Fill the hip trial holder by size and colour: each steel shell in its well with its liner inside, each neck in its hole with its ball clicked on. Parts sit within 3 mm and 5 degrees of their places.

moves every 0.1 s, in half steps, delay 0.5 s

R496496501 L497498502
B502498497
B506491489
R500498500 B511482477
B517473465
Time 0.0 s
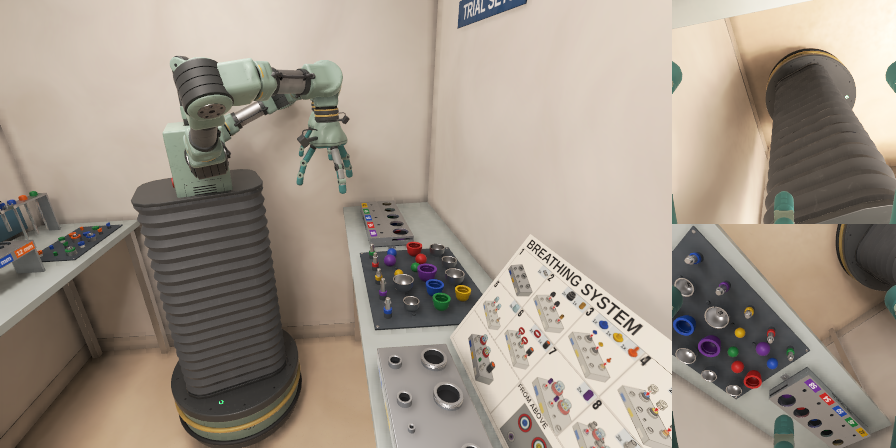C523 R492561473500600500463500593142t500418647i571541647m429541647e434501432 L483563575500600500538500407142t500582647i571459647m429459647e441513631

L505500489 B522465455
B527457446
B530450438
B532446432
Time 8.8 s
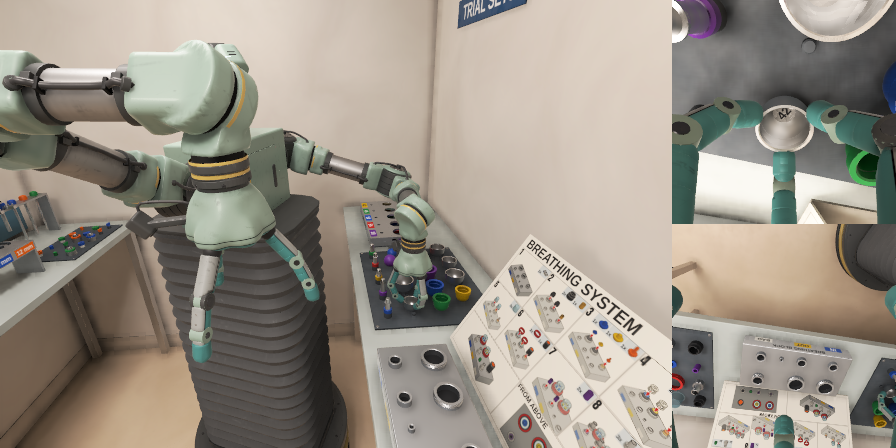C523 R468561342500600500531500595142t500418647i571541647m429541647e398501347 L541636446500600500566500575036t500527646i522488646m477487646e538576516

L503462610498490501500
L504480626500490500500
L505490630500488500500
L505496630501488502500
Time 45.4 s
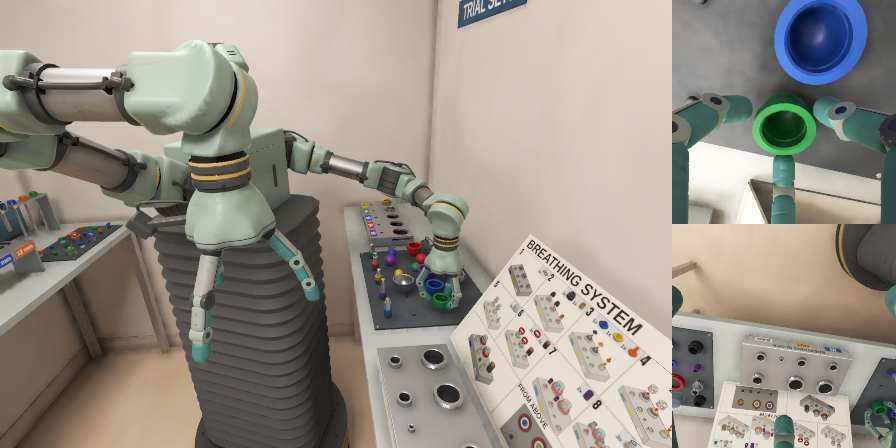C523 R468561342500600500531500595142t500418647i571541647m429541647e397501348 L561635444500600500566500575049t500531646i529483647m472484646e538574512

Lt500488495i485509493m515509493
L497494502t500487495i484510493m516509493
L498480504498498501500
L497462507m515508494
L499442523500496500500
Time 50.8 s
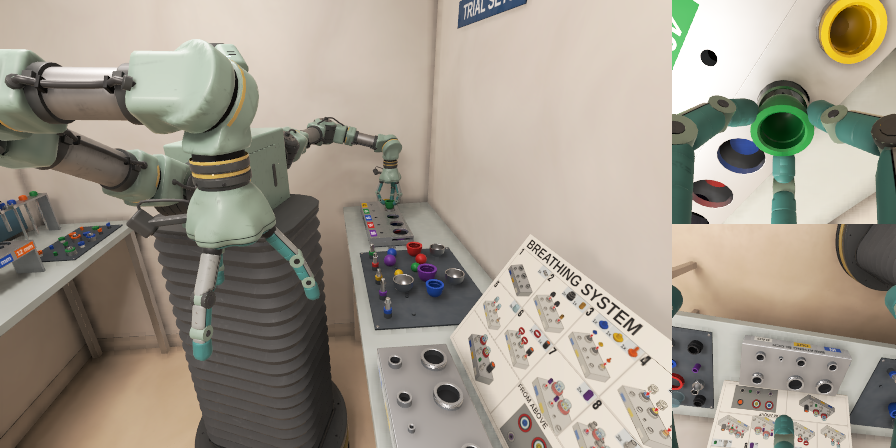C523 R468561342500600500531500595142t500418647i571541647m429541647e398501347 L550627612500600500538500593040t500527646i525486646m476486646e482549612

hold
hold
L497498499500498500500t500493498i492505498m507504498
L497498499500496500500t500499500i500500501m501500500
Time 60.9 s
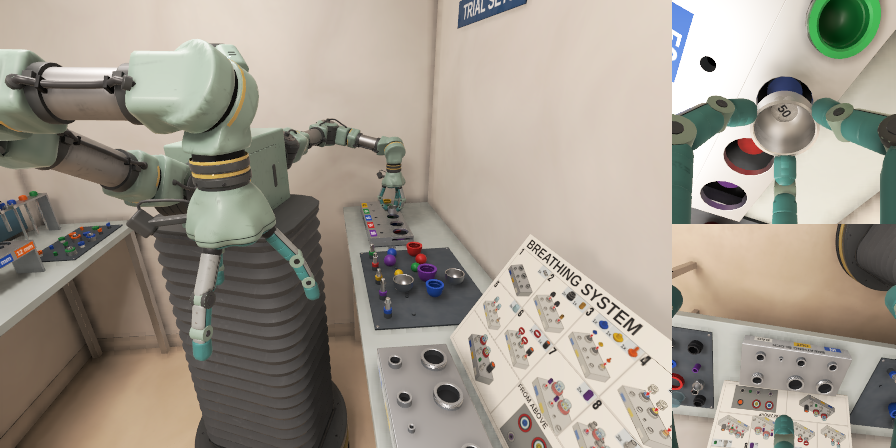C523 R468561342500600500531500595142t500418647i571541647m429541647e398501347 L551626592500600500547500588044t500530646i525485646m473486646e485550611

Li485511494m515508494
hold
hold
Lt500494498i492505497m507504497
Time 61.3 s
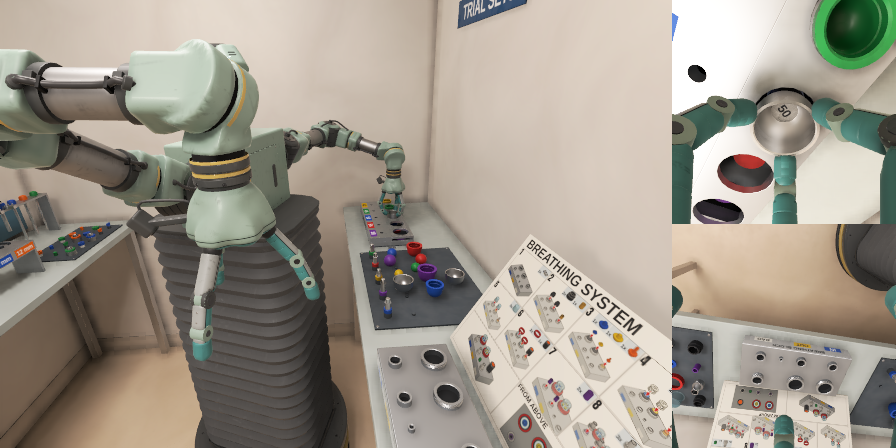C523 R468561342500600500531500595142t500418647i571541647m429541647e398501347 L551632593500600500547501588044t500530646i525485646m473486646e486551611

L499498498500502500500t500499500i499500500m500501500
L497498499500504500500t500501500i501499500m499500500
Lt500502500i502498500m498499500
L498498501500504500500t500503500i503498500m497498500
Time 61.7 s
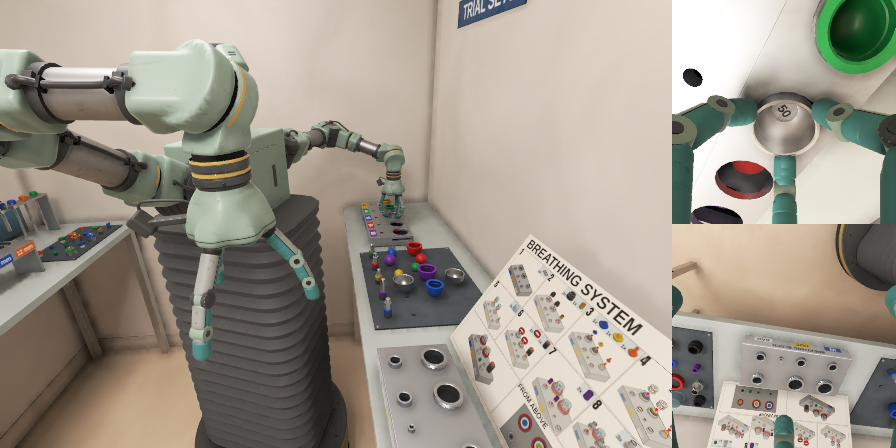C523 R468561342500600500531500595142t500418647i571541647m429541647e398501347 L551633592500600500547501588044t500530646i525485646m474486646e486552610

L500494500500504500500t500506500i507496500m495496500
L501476497t500507500i508496500
L501456487501502497500t500505500i505498500
L501442453t500501500
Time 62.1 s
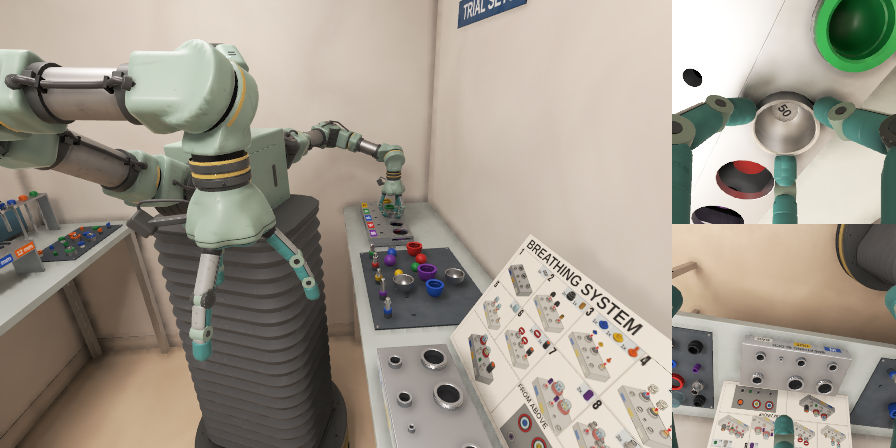C523 R468561342500600500531500595142t500418647i571541647m429541647e398501347 L551633592500600500548501588048t500532646i527484646m472485646e486552610

L502444416500502500500
L505460387
L507478376
L507492373
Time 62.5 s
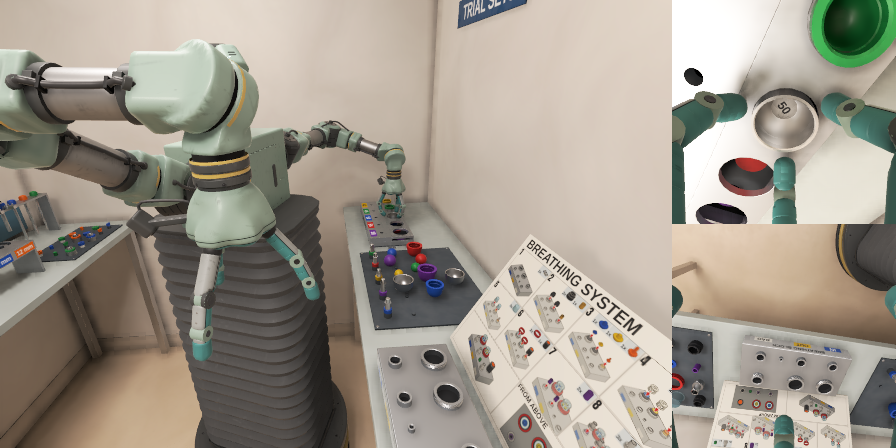C523 R468561342500600500531500595142t500418647i571541647m429541647e398501347 L551631592499600500550501587061t500539646i533480646m467482646e486552610

L508496371e571528458
L506498372
L506496372500502500500
L506498372
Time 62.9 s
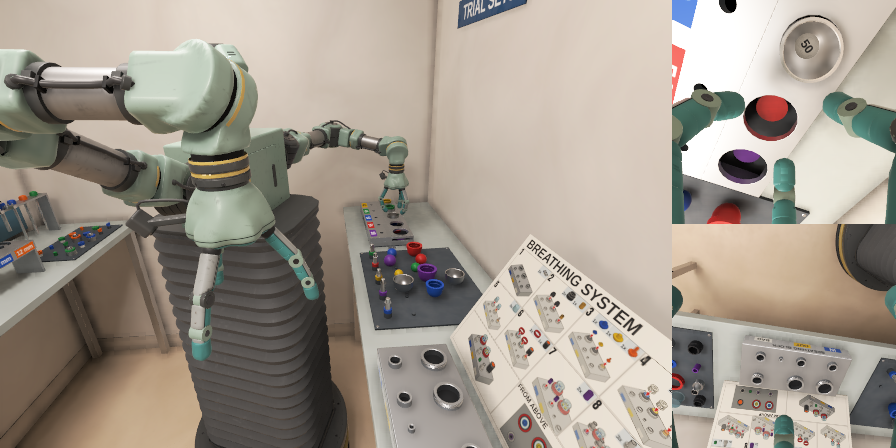C523 R468561342500600500531500595142t500418647i571541647m429541647e398501347 L552623577500600500551500586062t500539646i534480646m467481646e489552609

L506498372
L506498372
L507498373
L507496373
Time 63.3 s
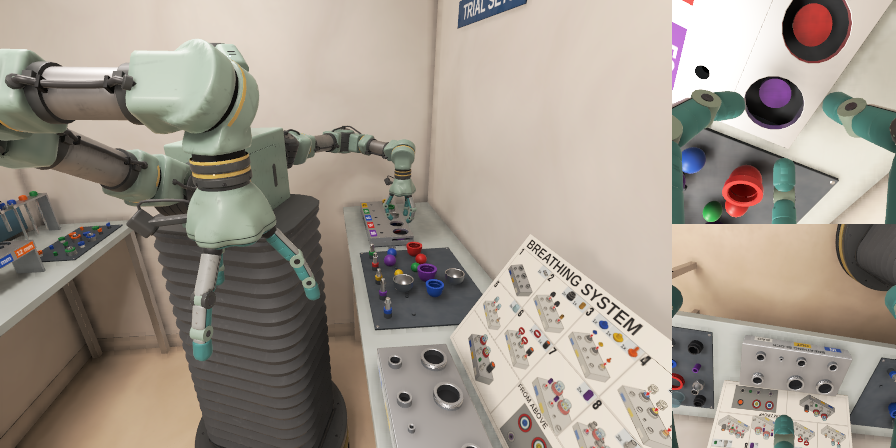C523 R468561342500600500531500595142t500418647i571541647m429541647e398501347 L554622554500600500551500586062t500539646i534480646m467481646e501557603

L507496373499502498500
L506496372
L506498372
L507498373
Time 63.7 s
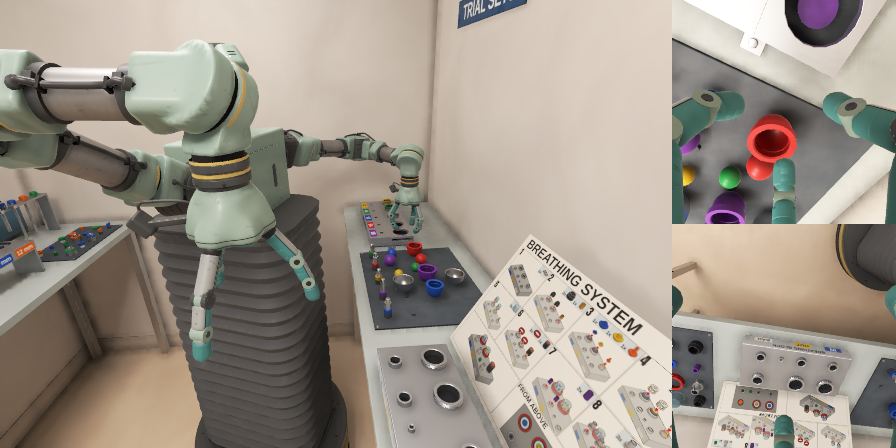C523 R468561342500600500531500595142t500418647i571541647m429541647e398501347 L555622530500600500551500586062t500539646i534480646m467481646e515563591

L507498373
L507496373
L507498373
L506496379500502500500
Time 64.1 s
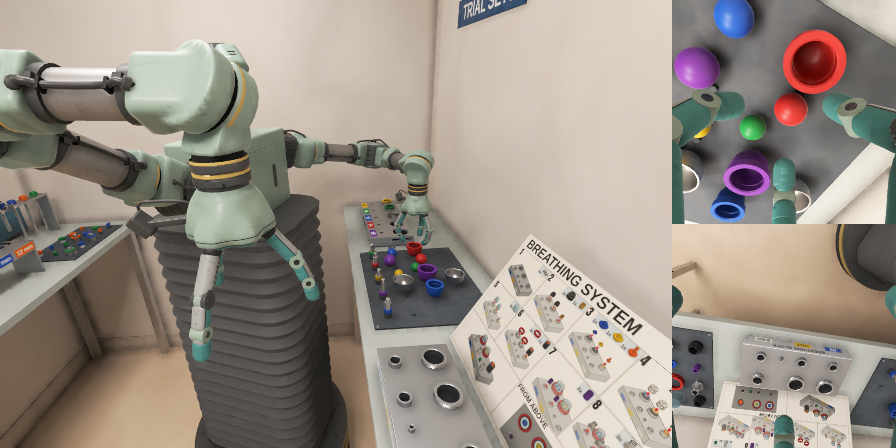C523 R468561342500600500531500595142t500418647i571541647m429541647e398501347 L557622507500600500552500585062t500539646i534480646m467481646e527567574

L505498387
L505496409
L504498432
L501498463
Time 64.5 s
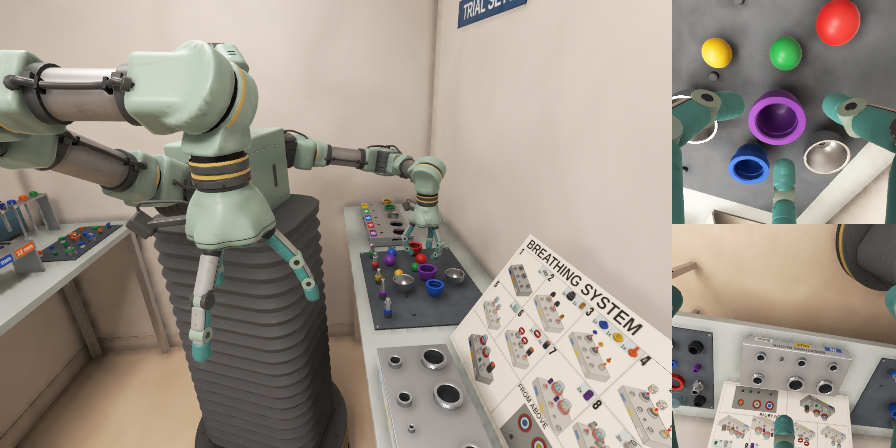C523 R468561342500600500531500595142t500418647i571541647m429541647e398501347 L559622483500600500552500585062t500539646i534480646m467481646e537569553

L500498486
hold
hold
hold
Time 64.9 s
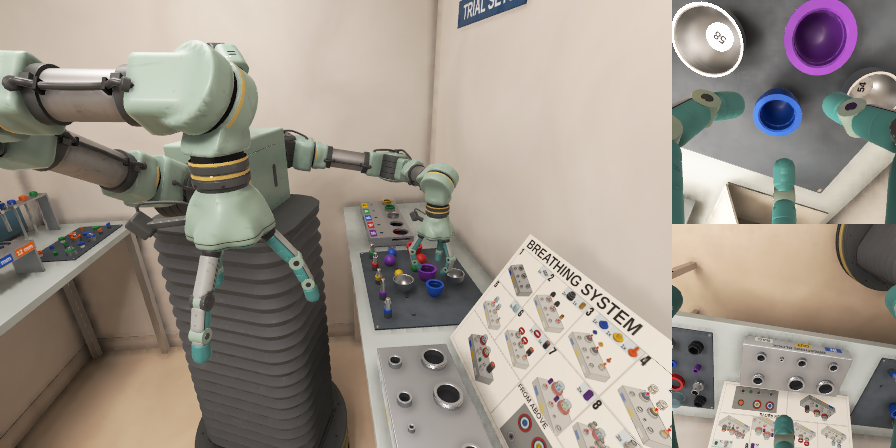C523 R468561341500600500531500595142t500418647i571541647m429541647e397501347 L560622463499600501553500585062t500539646i534480646m467481646e541568532

hold
hold
L498498504
L499498506
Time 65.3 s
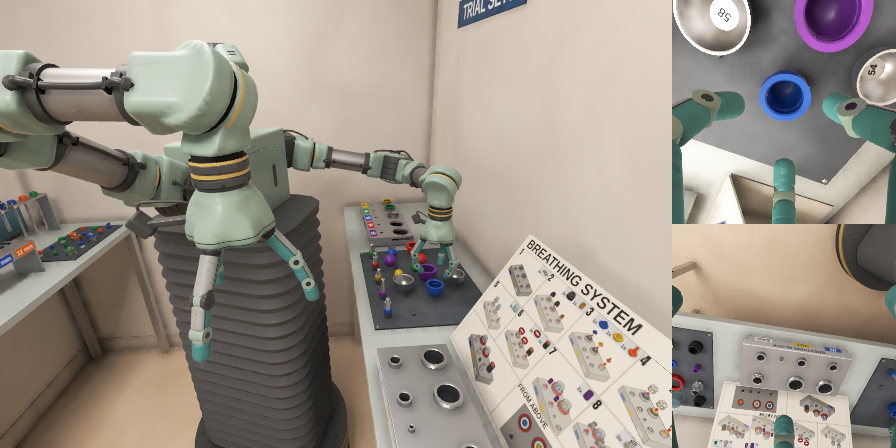C523 R468561342500600500531500595142t500418647i571541647m429541647e397501347 L560622460500600500553500585062t500539646i534480646m467481646e541568527

hold
hold
L498498504
hold
hold
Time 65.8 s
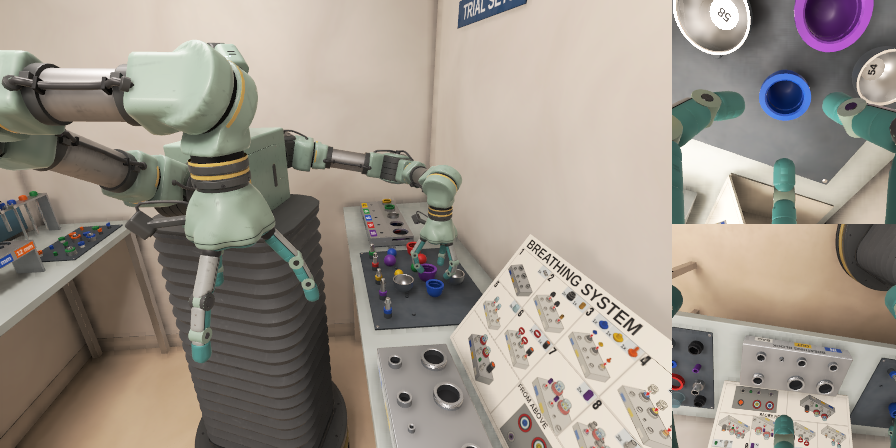C523 R468561342500600500531500595142t500418647i571541647m429541647e397501347 L560622460500600500553500585062t500539646i534480646m467481646e541568527

L498516501
L498536501
L497552502
L499552503
L498544504
L499532503
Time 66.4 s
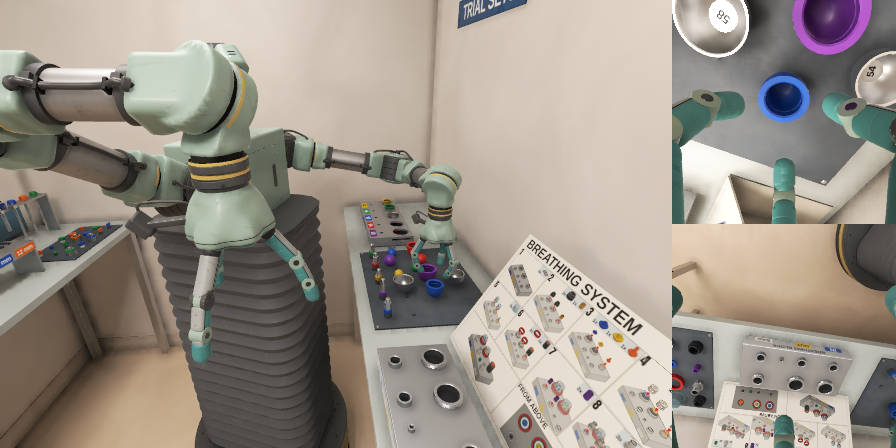C523 R468561342500600500531500595142t500418647i571541647m429541647e397501347 L560622460500600500553500585062t500539646i534480646m467481646e541568528

L498518501
L498506501
hold
hold
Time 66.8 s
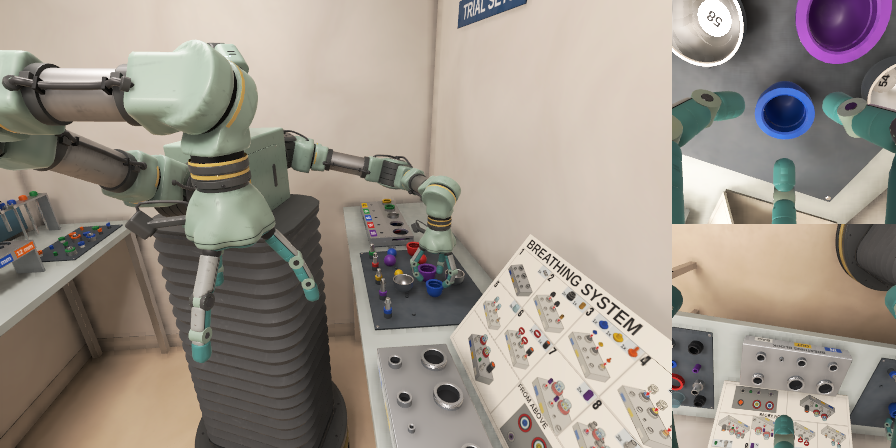C523 R468561342500600500531500595142t500418647i571541647m429541647e397501347 L560630460500600500553500585062t500539646i534480646m467481646e540573528

hold
Lt500496500i496502500m504502500
hold
Lt500496500i496502500
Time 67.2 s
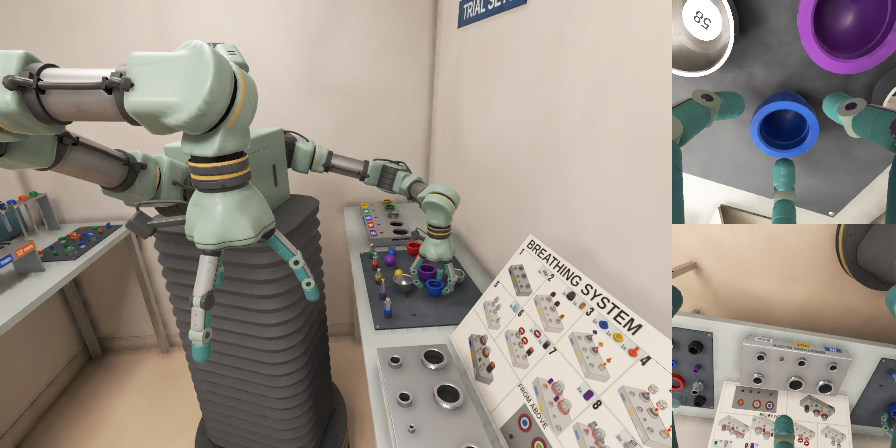C523 R468561342500600500531500595142t500418647i571541647m429541647e397501347 L560635460500600500553500585062t500539646i534480646m467481646e539576527

Lt500496500i496502500m504502500
Lt500496500i496502500
Lt500496500i496502500m503502500
Lt500496500i496502500m503502500
Lt500501500i496502500m500500501
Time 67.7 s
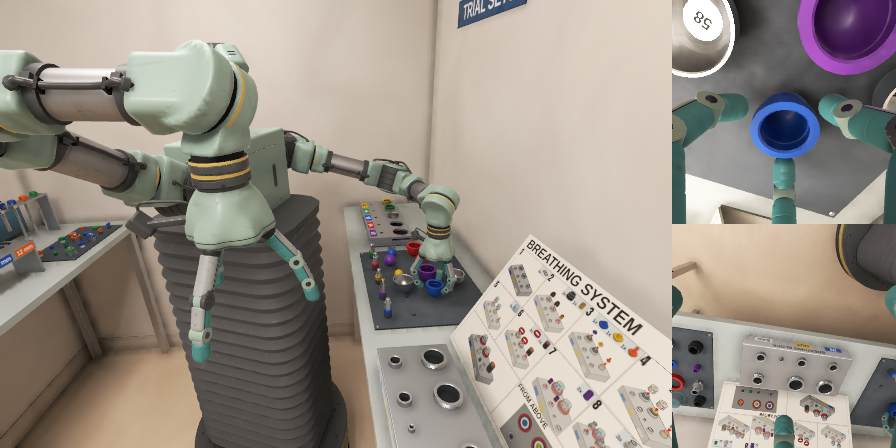C523 R468561342500600500531500595142t500418647i571541647m429541647e397501347 L560635460500600500553500585055t500536646i531482646m470483646e539576527

Lt500498499i496503499m503502499
Lt500492497i491506496m510506496
Lt500486495i485509493m517509493
Lt500487496
L499488503
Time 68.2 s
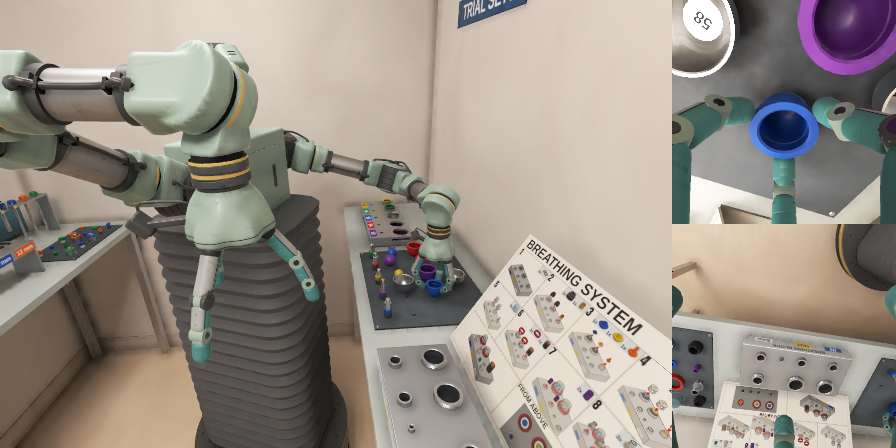C523 R468561342500600500531500595142t500418647i571541647m429541647e397501347 L560635460500600500553500585047t500531647i527484647m473484646e539576527

L499474503
L498452508i485508494
L498436521499498498500
L494434548
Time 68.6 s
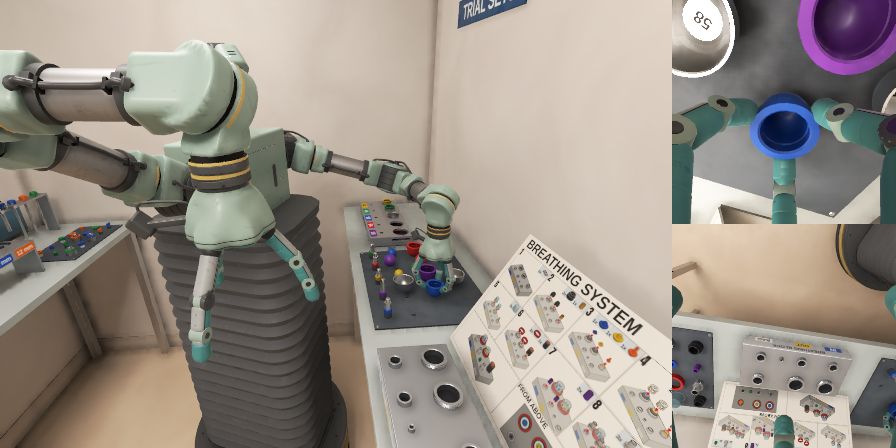C523 R468561342500600500531500595142t500418647i571541647m429541647e397501347 L560635460500600500553500585044t500530646i525485646m474485646e539576527

L492448583
L490468612499498503500
L492482625
L491492628500496500500
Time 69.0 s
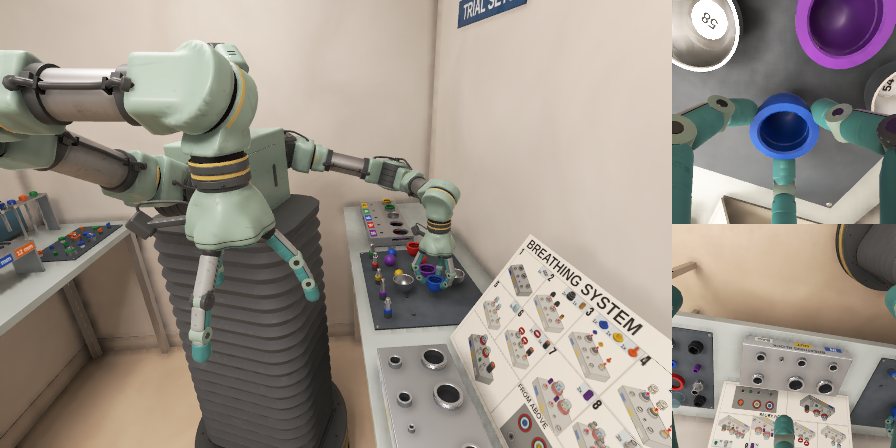C523 R468561342500600500531500595142t500418647i571541647m429541647e397501347 L560630461500600500553500585044t500530646i525485646m474485646e539574528

L490496626500496500500
L488498627
L488498627501498502500
L488498627
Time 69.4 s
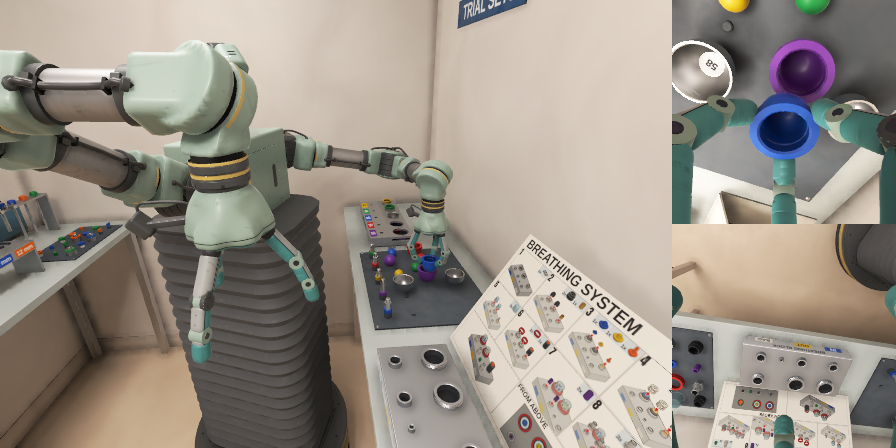C523 R468561342500600500531500595142t500418647i571541647m429541647e397501347 L559622476500600500551500586044t500529646i525485646m474485646e540568541

L490498626500496500500
L490500626
L491498628
L488498627501498502500
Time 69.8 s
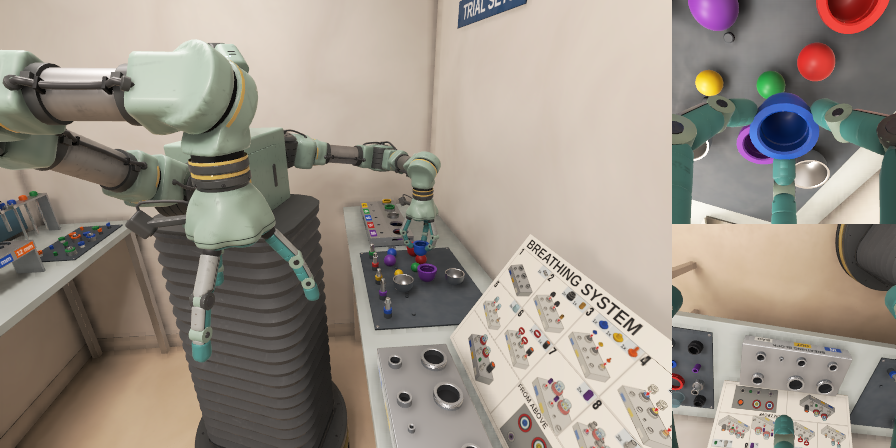C523 R468561342500600500531500595142t500418647i571541647m429541647e397501347 L558621499500600499550500587044t500529646i525485646m474485646e533567562

L490498626
L490498626500496500500
L490498626
L490498626502496499500
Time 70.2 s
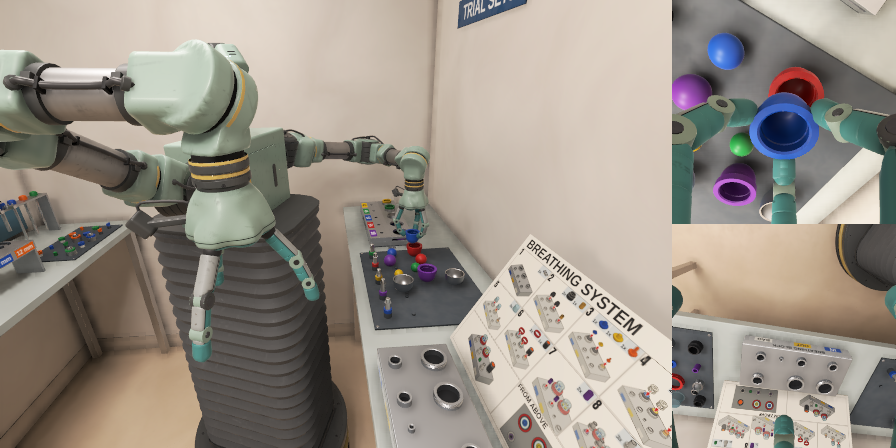C523 R468561342500600500531500595142t500418647i571541647m429541647e398501347 L556621521500600499548500588044t500529646i525485646m474485646e523565581

L490498626
L490498626
L490498626500498500500
L488498623500496500500
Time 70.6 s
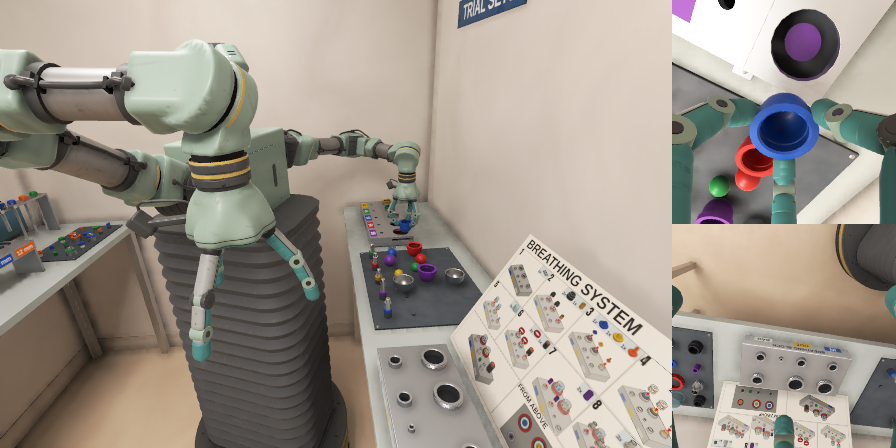C523 R468561342500600500531500595142t500418647i571541647m429541647e398501347 L554621544500600499547501588044t500529646i525485646m474485646e509560596

L490500619
L491500603
L493504581502498499500
L495504552
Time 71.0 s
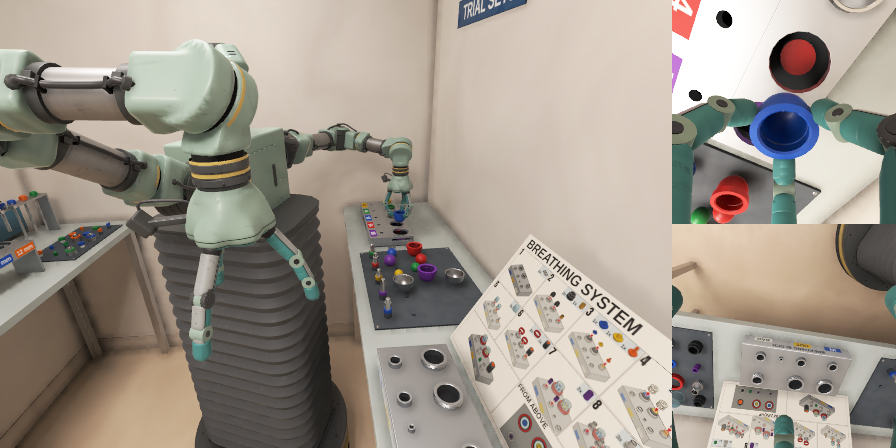C523 R468561342500600500531500595142t500418647i571541647m429541647e398501347 L553622567500600500546500589043t500529646i525485646m474485646e496555606

L495502525
hold
hold
L497496499500500500500
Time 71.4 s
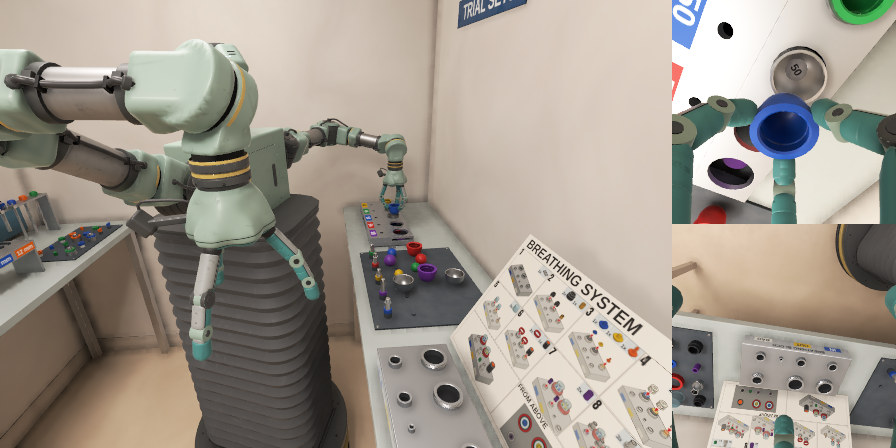C523 R468561342500600500531500595142t500418647i571541647m429541647e398501347 L551622588500600500544501590043t500529646i525485646m474485646e486550610

hold
hold
L499514498
L499528498
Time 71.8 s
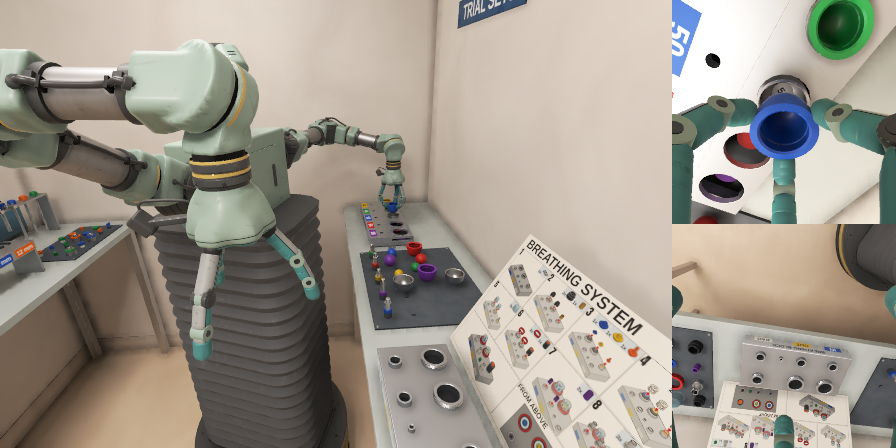C523 R468561342500600500531500595142t500418647i571541647m429541647e398501347 L551623593500600500544500590043t500529646i525485646m474485646e484549611

L499540498
L497536499
L497530499
L497522499
hold
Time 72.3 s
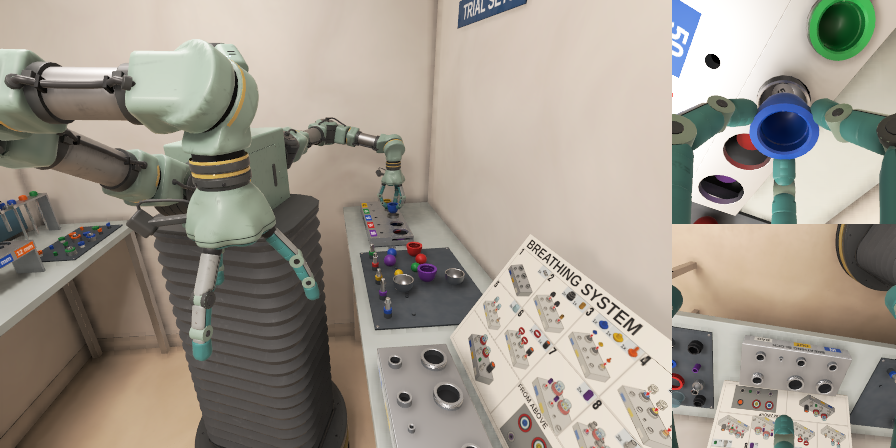C523 R468561342500600500531500595142t500418647i571541647m429541647e398501347 L551624593500600500544500590043t500529646i525485646m474485646e484549611

hold
hold
hold
hold
